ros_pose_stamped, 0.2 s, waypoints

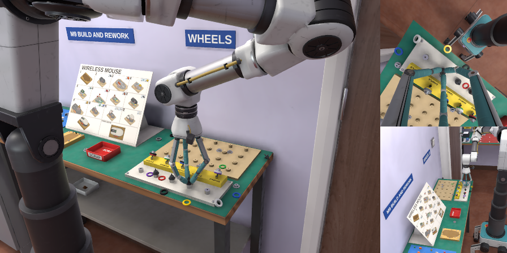R 337 -152 41, -2 2 -100, -22 97 3, 9, tips 0 -12 199, 8 4 199, -10 5 199. Camera -268 -622 545, 73 55 -40, 58 -81 -5
pose: {position: {x: 0.3371, y: -0.1523, z: 0.0405}, orientation: {x: 0.113, y: -0.993, z: -0.012, w: 0.007}}
gripper: {position: 0.0090}
thumb: {thumb_x: 0.0000, thumb_y: -0.0124, thumb_z: 0.1988}
index: {index_x: 0.0077, index_y: 0.0042, index_z: 0.1992}
middle: {middle_x: -0.0101, middle_y: 0.0054, middle_z: 0.1993}

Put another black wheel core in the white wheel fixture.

pose: {position: {x: 0.3375, y: -0.1524, z: 0.0361}, orientation: {x: 0.113, y: -0.993, z: -0.012, w: 0.006}}
gripper: {position: 0.0000}
thumb: {thumb_x: 0.0000, thumb_y: -0.0034, thumb_z: 0.1962}
index: {index_x: -0.0028, index_y: -0.0027, index_z: 0.1952}
middle: {middle_x: 0.0014, middle_y: -0.0025, middle_z: 0.1943}
